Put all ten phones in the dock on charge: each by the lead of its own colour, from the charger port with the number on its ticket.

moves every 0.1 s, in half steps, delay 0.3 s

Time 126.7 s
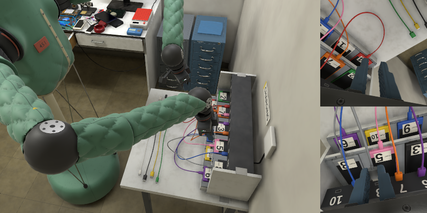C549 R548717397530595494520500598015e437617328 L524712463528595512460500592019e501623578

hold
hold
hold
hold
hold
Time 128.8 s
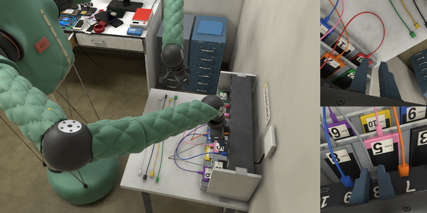C549 R558723394530595494520500598015e442622332 L524712463528595512460500592019e501623578

R519498497
hold
hold
R507498499
R503498500
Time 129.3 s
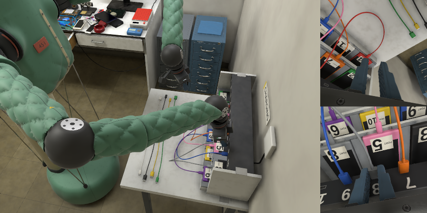C549 R560723393529596494520500598015e444623334 L523712463528595512460500592019e501623577

R498498501
R494496502
hold
hold
hold
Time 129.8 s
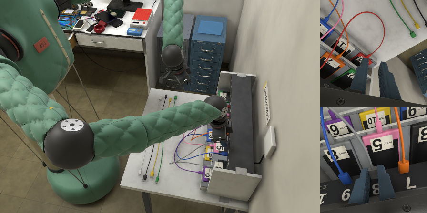C549 R560723393530595494520500598015e443623333 L524712463528595512460500592019e501623577

hold
R494496502500500500510
R494496502500500500507
hold
hold
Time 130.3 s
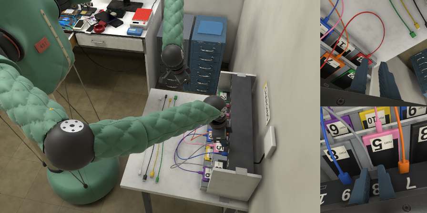C549 R560723393531595494520500598015e443622333 L524712463528595512460500592019e501623578

R498494501
R497480503 L496498511500492500500
R493462504 L492498522500482500500
R480448504500506500500 L490498535500474500500
R467446507500512500500e500476503 L485496541500470500500
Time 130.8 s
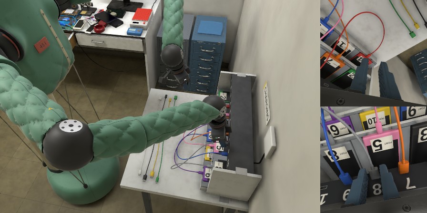C549 R559722393531595494520500598022e442622332 L524712463528595512459500591019e501623578

R455458509500522500500 L483496545500464500500
R445476509498532501500 L484496547500462500500
R441492504498538501500 L486500548500462500500
R440494500500540500500 L486498548500462500500
R439494496501540502500 L486498548501462502500e492504522
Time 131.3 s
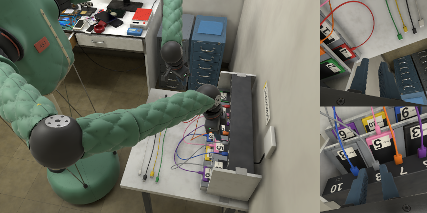C549 R552711395530595490531500595022e439615330 L521712473524595519436500577019e500624583

R438494491501538502494 L483498545501462502500
R440496485500538500500e491496492 L483500545500462500500
R441498479500538500500 L483502545500462500500
R442498478498538501500 L485508544502464499500
R442500478498538501500 L486514543502464499500
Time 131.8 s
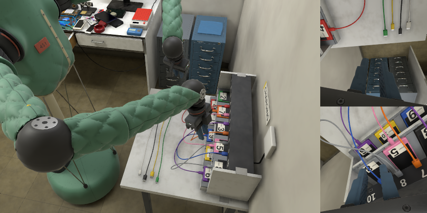C549 R536710394524595481563500578021e434612326 L518712485515595526413500550019e497624591

R444500476500538500500 L486530540500468500500
R443500475500538500500 L488548541500474500500
R443498475501538502500 L490574529500486500500
R442498478501538502500e496512495 L496590514e507548486
R444500476500538500500e490506491 L500602503
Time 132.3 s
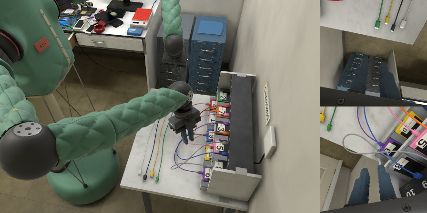C549 R521711387516595473586500551016e428610321 L514718497506595530402500520019e494628600

R441502476500538500500e484504487 L502602496
R441502476500538500500 L502596493
R441502476498538501500 L501584492
R444506479500538500500 L499568496
R445514481500538500500 L499552498
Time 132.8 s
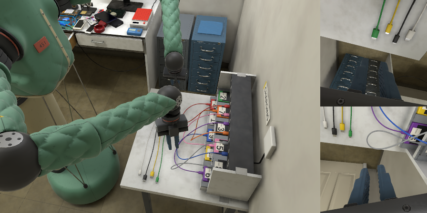C549 R505712381505595470599500514016e419611314 L514746499505595531401500516019e495643597

R446530482500534500500 L499530498
R450550484500526503500
R464574488501516502500e511538501
R482592497500506500500
R495604504
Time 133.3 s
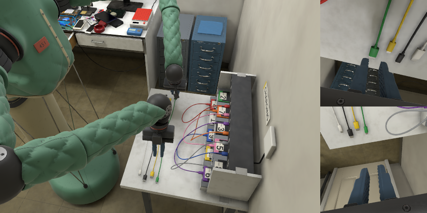C549 R491719375495595470598500483016e412616309 L514758498505595531401500516019e495650594

R502604509
R504598507e546554527 L500498503
R504586507e543544527
R504570507e535546523
R501554504e520552515 Le504506492
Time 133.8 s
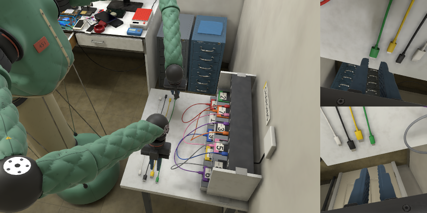C549 R489743375493595470598501480016e417626311 L515758498505595530401500517019e495650594

R500530503e508546506
Re507520505
R498498501
hold
hold
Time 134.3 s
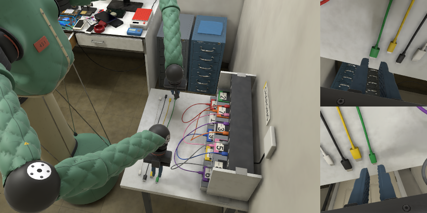C549 R490758376493595470598500480016e422637314 L515758498505595530401500517019e495650594

hold
R498512501 L498512501500504500500
R498524501 L498526501500506500500
R497530500 L498530501500506500500
R498526501 L498526501
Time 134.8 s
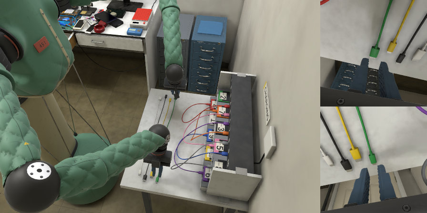C549 R490758376494595470598500480016e422637314 L515758498505595530401500517019e495650594

R498520501 L498522501
R498514501 L498516501
R497508500 L498510501
R497506500 L498508501
R498504501 L497506500
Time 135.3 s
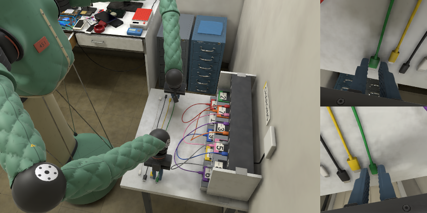C549 R490766376494595470598500480016e423641315 L515766498506595530402500520019e496654592

R500502503 L497502500
R498500501 L497500503
hold
hold
R498500501500498500484 L497500503500500500481
hold
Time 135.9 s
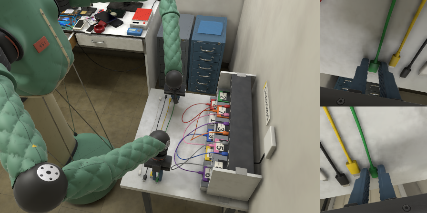C549 R490768376494595470598500480016e424642315 L515767498506595530402500520018e496655592

R498500501500500500500
hold
R498492504 L499492498500502500500
R498476507500496500500e513488510 L499478496500504500500
R502456514500494500500e511478507 L499456493500506500500e506480492
R504438523500492500500e511474507 L498438494500508500500e506468495
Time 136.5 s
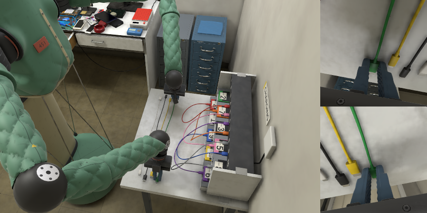C549 R490768376494595470598500481011e424642315 L515767498506595530402500520015e496655592

R507426533500484500500 L500428500500516500500e504460499
R516424547500476500500 L505434512500526500500
R521422563500470500500 L509438521500532500500
R525428570498466501500 L514446530500534500500
R529426572498464501500 L515446534500536500500
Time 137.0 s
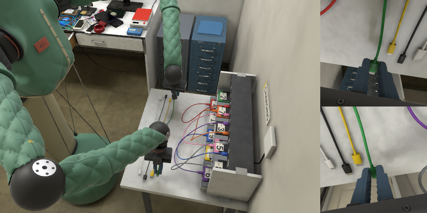C549 R492756380496595470599500488011e424635315 L515756496509595530404500528015e496648593

R529428572500464500500e544464544 L515448537500536500500
R526430572500466500500e540462539 L514448533500534500500e483466535
R527430574500464500500e541466544 L514446533500536500500e483464535
R533432574500464500500e541470544 L515446534500536500500
R535440577500464500500e544476550 L514452535500536500500
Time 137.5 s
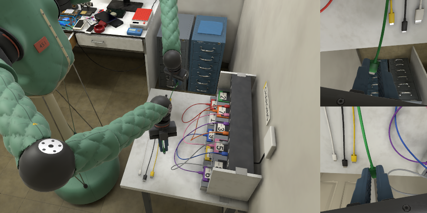C549 R499737398505595470598500519011e432625322 L519742503518595525417500556015e492637604

R540446579502466499500e546478555 L519452536500536500500
R544456581502466499500 L521456537500536500500
R549464581500466500500 L522458536500534500500
R553472583500464500500 L523460538502534499500
R558480582502464499500 L528460539502536499500
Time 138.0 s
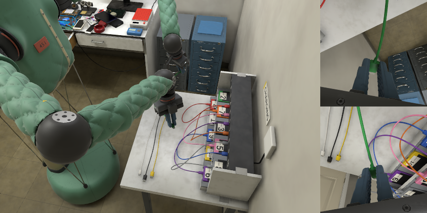C549 R509721418515595473587500550011e442615334 L524729513525595518441500581015e484628617

R559488581502464499500e548506567 L529466541500536500500
R561490582502464499500 L530468540500536500500
R561490582500466497500 L532472541500536500500
R561492582502466499500 L533474543500536500500e472494529
R559492581500464500500 L534478542500536500500e477494522
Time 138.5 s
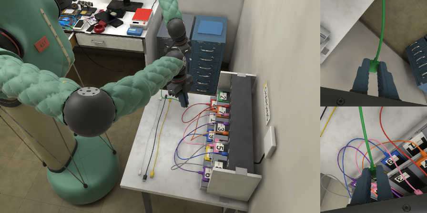C549 R524715440522595479566501575011e454613350 L531719524529595509470500595015e474623630

R559492581500464500500 L533482540502534499500
R558496579502466499500 L529486535502530499500
R558510576502468499500 L524488529500526500500
R556532565500474497500 L519488523500522500500
R547556544500484497500e529556567 L511490514499514498500
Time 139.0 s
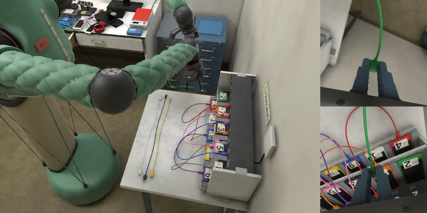C549 R541713463528595487539501592011e465615367 L541714535531595499503500600015e464622640

R536576522502492499500e524564558 L505494506
R525584505 L499496498500502500500
R517576496
R513560494
R507546496
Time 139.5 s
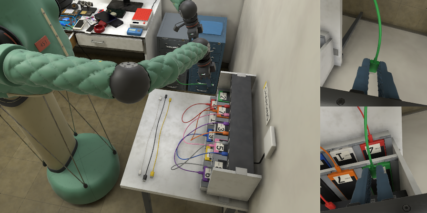C549 R556725478530595494519500598011e472625383 L546712541530595493519501598015e460623644

R503528500
R500510500
hold
hold
hold
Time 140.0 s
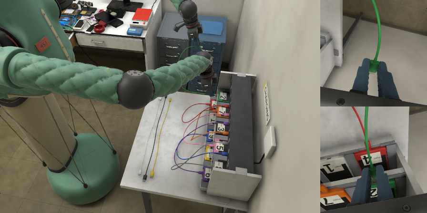C549 R560740478530595494519500598011e474636387 L546712541530595493520501598015e460623644

hold
hold
R496496495 L495494497
hold
L497496497
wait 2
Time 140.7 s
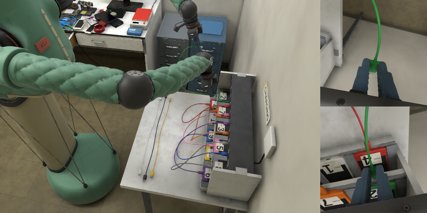C549 R560741477530595494520500598011e474636387 L546712540530595493520501598015e460623644

R503496495
R508496491
R508496491
R508496494
R510496497
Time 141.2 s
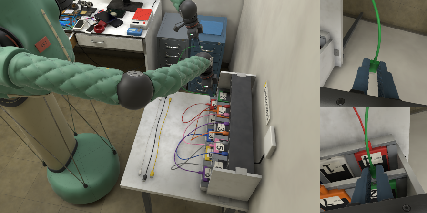C549 R560740477530595494519500598011e474636387 L546712540530595493520501598015e460623644

R510496497
R512496495
R516496494
R518496493
R519496495
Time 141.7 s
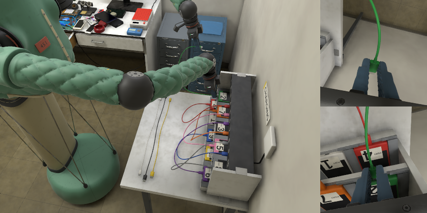C549 R563740476530595494519500598011e474636387 L546712540530595494520501598015e460623644

R516496494
R512496495
R507496496
R500496497
R496496498
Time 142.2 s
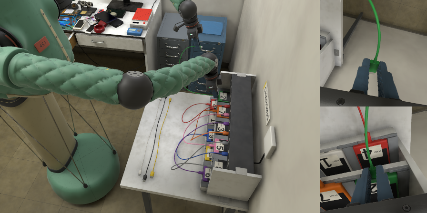C549 R565740475528596494519500598011e474638388 L546712540530595494520500598015e460623643

R492496499
hold
hold
hold
hold
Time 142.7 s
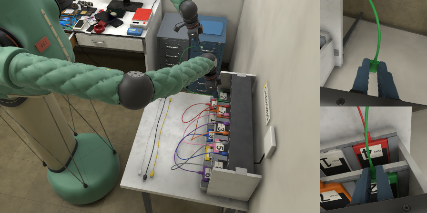C549 R565740475530595494520500598011e474637387 L547712540530595494520501598015e460623644

R494496499500500500510
hold
hold
hold
R497494497
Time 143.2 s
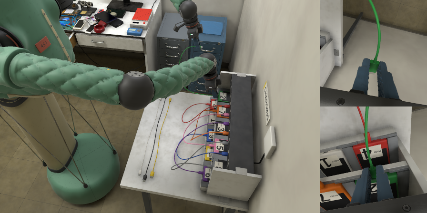C549 R564740475531595494519500598016e474637387 L546712540530595493520501598015e460623644

R493478498
R487458500
R478436502
R470424504 L496494495
R462412501 L499494480e528490474
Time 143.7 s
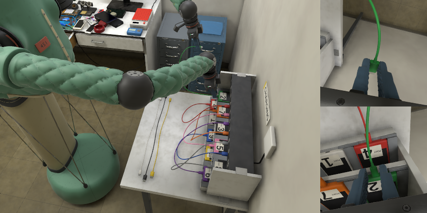C549 R563738475530595494520500598021e474636387 L546712540530595493520501598015e460623644

R452408493500502500500 L501496460e540492464
R443422466500508500500 L504496439e555494447
R437444440500516500500 L507498424
R439472418501522502500 L509494414
R439488408500526503500 L512494405
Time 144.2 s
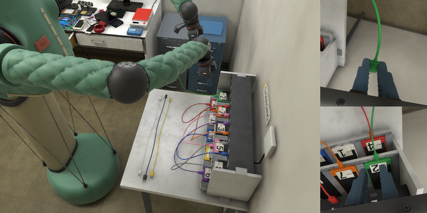C549 R554717475531595494521500598021e471622380 L547712535530595494519501598015e463621641

R439498405498528501500e470492439 L510496403e567494418
R442498408500528500500e467494439 L510494406
R439498408500528500500e465494438 L510492406
R438498406498528501500 L510494403
R439494408498528501500 L509494401
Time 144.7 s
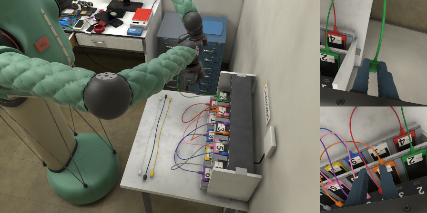C549 R538712453529595487541500591021e461614361 L550712511530595494520500598015e478619624

R442498408501526502500 L510496403
R444500411500526500500 L515498402
R450498422500522500500 L519502407e546508399
R457496439500518500500 L532516419
R467496454498514501500e477502472 L546528436
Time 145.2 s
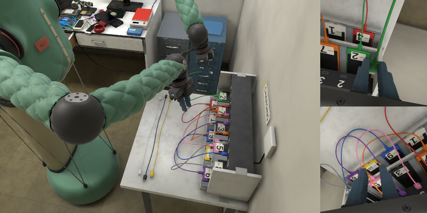C549 R521712426524595480565500576021e445611338 L554711482530595494519500598015e493618598

R481498474498508501500e492502491 L551536461
L548534483
L539530496
L527520498
L513510500
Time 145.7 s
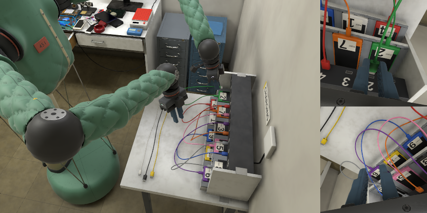C549 R514712416522595478572500569021e438610331 L564718467530595494519500598015e500621582

hold
hold
hold
hold
hold
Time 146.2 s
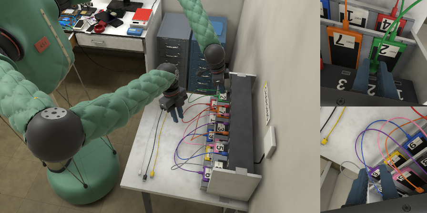C549 R514712416521595477572500569021e438610331 L569722467530595494520500598015e501625578

R500498503
R498498504 L498496504
hold
hold
hold
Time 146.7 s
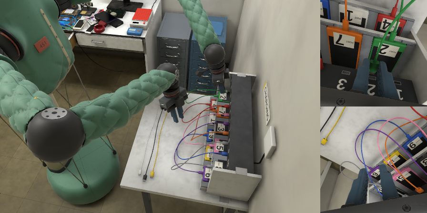C549 R514712416521595478572500569021e439610331 L569722467530595494520500598015e501625578

L504498502
L510498502
R498498501 L511498501
L510496500
L510496500
L512496498
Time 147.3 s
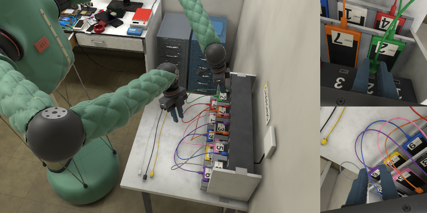C549 R514712417521595478572500569021e439610331 L571723467530595494520500598015e501625578

L514496498
L519496497
L523498496500500497500
L523498496
hold
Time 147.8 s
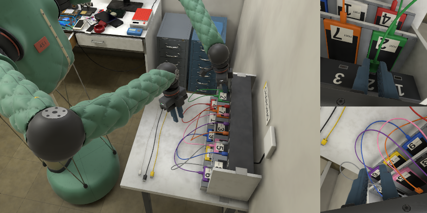C549 R514712417521595477572500569021e439610331 L573722467529595494520500598015e502626577

hold
L510498500
L503498500
L498498501
L496498501
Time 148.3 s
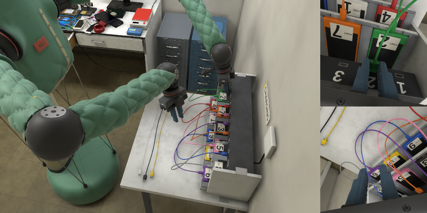C549 R514712417521595477572500569021e439610331 L575722467528596494520500598015e502627575

hold
hold
L496496501500500500510
L496496501500500500507
hold
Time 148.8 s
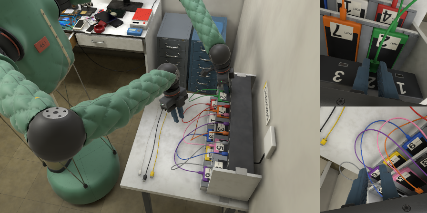C549 R515712417521595478572500569021e439610331 L575722467530595494520500598015e502626576

hold
R491498492500506500500 L496488501
R479500478500514500500 L493470501
R467504463500522500500 L484454503500498500500
R458510449500528500500 L473444505500494500500
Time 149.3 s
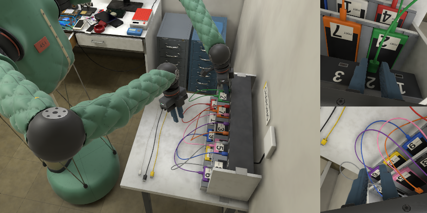C549 R514712417521595477573500569021e439610331 L574722467530595494520500598022e502626577

R451518444500534500500 L458452509500484500500e497478503
R449526441500538500500 L442468512500474500500e499482498
R450532443500538500500 L435484515500466500500e498490501
R452540449500538500500 L433494519500464500500e498496504
R455546452500538500500 L434496524500462500500
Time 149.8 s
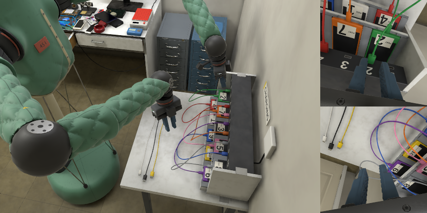C549 R505716405515595473587500549021e432612324 L568711469531595496511500599022e500620580

R456554456498538501500e487536485 L432500528500462500500
R460558461498538501500e494536489 L432502528501464502495
R463560465500538500500e496542493 L432504531501464502500
R466562468500538500500 L433504532500462500500
R470568473500538500500 L434512534500462500500
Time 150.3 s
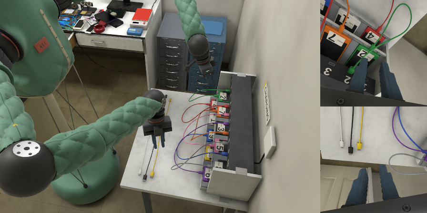C549 R492728392505595470599500516021e424619316 L550711474531595507478500598022e498616585

R476572478500532500500 L435512531500462500500
R483574483500522500500 L436518530501464502500e503516500
R490568488499512498500 L439526530501464502500e503516500
R496556495 L441530529500464500500e503522500
R499538498 L442536527500464500500e504530499
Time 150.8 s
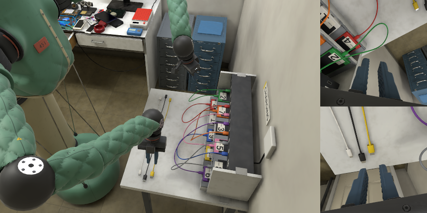C549 R485747384495595470599500484021e421630313 L533714482527595517446500584017e497616590

L447540523498464501500e506534492
R498500501 L451548520498462501500
R498498501 L453554518500462500500
L459556516500464500500
L465558514500464500500
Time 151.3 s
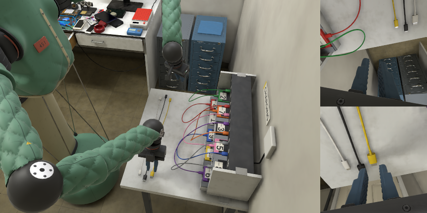C549 R484758383494595470598500481021e423637314 L519724489519595524421500562017e496621592

L471560511500464500500
L472562510500464500500
L476566509500468500500e506552485
L484566508500480500500e506548479
L491564505500490500500e506544479
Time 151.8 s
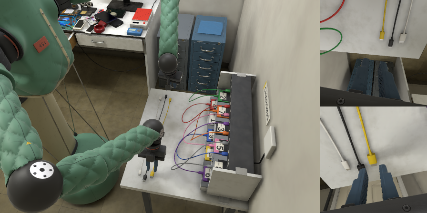C549 R485758382494595470598500481021e423637314 L509740492510595529405500532017e498632591

L494558502e506538479
L500536500e504526483
hold
L498500501
hold
